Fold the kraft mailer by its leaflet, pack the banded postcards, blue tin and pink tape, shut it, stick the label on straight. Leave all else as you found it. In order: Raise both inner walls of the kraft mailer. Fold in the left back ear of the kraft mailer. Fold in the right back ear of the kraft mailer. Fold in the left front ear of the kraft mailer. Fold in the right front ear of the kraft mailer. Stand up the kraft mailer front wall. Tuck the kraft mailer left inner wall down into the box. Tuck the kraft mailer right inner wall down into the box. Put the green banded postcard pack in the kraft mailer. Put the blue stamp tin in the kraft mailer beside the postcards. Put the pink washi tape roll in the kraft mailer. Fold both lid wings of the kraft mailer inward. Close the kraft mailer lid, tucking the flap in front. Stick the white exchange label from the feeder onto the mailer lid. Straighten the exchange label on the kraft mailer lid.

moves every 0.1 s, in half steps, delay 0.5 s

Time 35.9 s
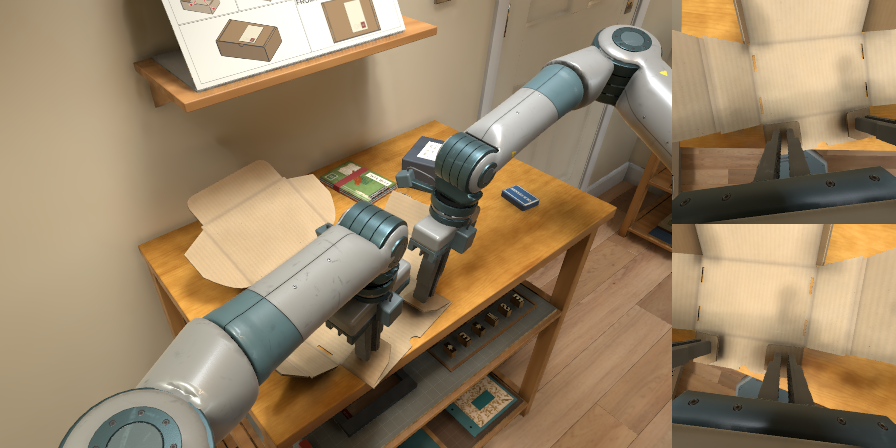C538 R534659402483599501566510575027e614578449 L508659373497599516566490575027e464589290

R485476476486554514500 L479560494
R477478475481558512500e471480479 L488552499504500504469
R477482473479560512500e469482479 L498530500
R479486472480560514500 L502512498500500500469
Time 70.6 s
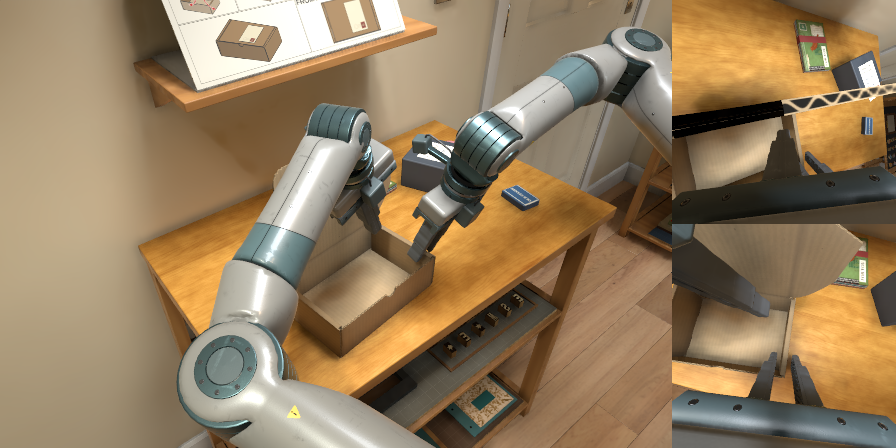C538 R534648417476594524572500570026e619579450 L511639421521590538569459560000e474604319

R514494617510486503540e558530511 L428432434505550522500
R502496619510488501540e537524508 L426440438505550522500
R485496616512492501523 L423448443506550519500
R471496616512494501500 L419458447504550518500
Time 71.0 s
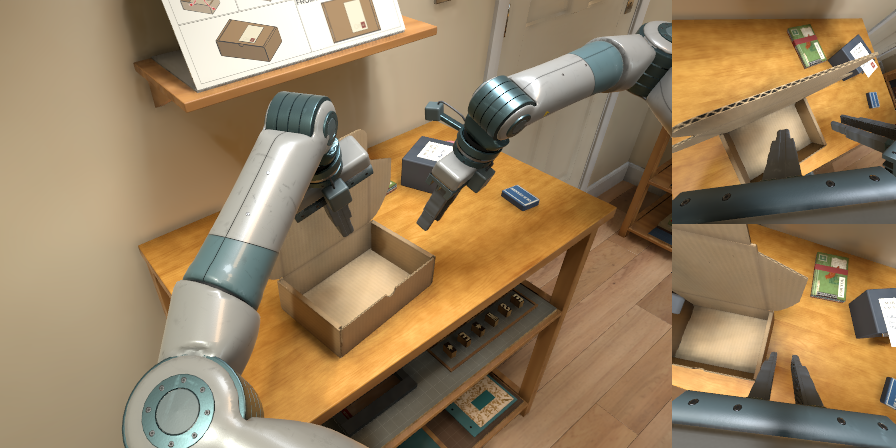C538 R539642433473593525567500574037e633579453 L499628408518591538586467539002e468599306

R454500606510496503500 L420470453504552518500
R441504598510500503500 L423482459504552516500
R430510589509504505500 L428498466504552516500
R419516580507508507500e423512497 L432514474504554514500
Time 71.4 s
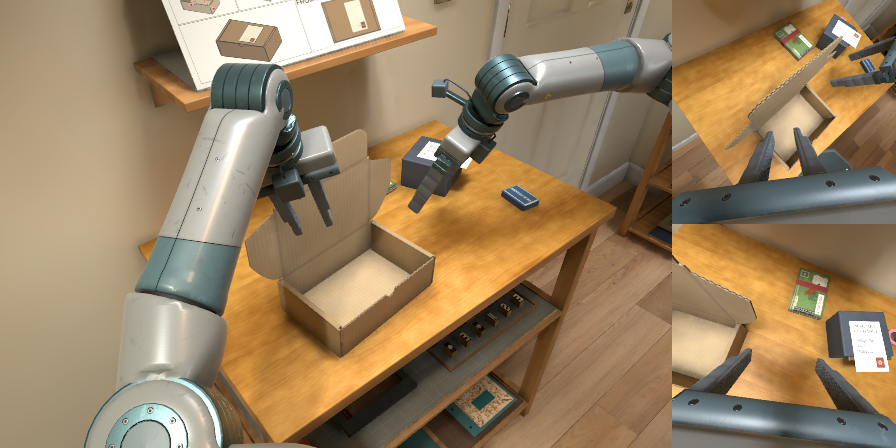C538 R542640454469591527560497580117e645584456 L487616397517592536597478509036e465593298

R416530572505512509500 L442530487504554514500
R415542566503516512500 L453546497503556512500
R422560555500520514500 L469562512505556511500
R431568546498522518500 L480570518505556509500
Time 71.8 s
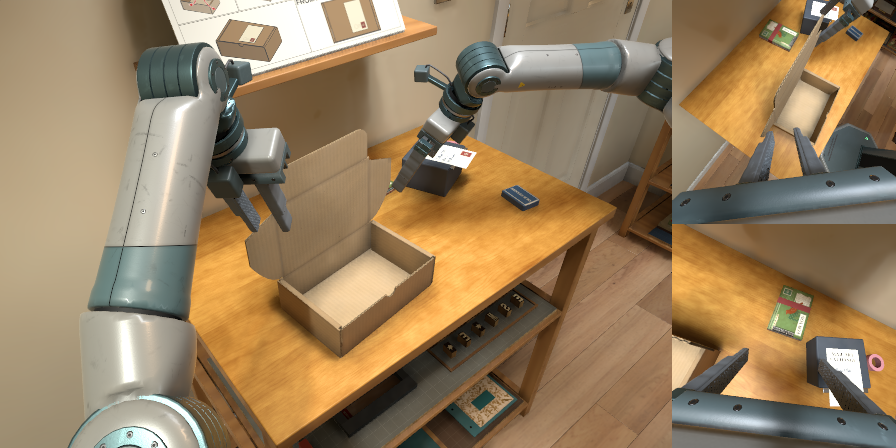C538 R535641473468590531558493581128e642587456 L473610388519593533597488478036e464591293

R455554527498516514500 L492552515503538506500
R477526511 L499526508500520504500
R494504499500504504500
R500496496
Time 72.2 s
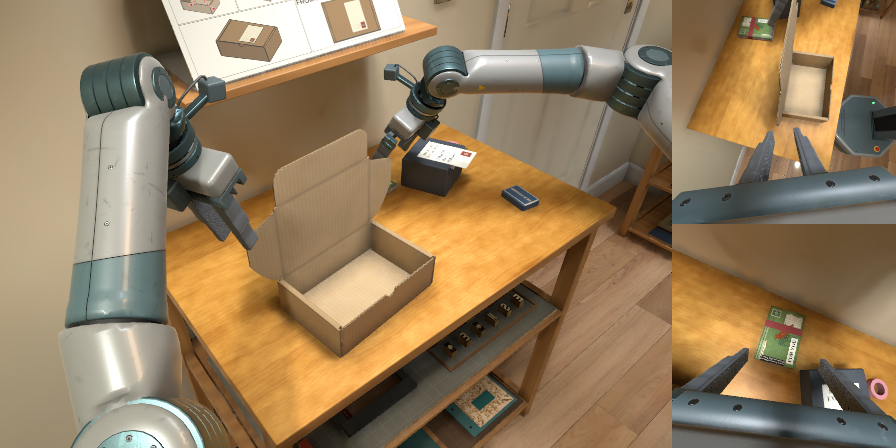C538 R521645487466587535563493578128e629590456 L462614386522593528585496447036e464593295

hold
R496504498
R485524506500502502500 L500500498
R475546513
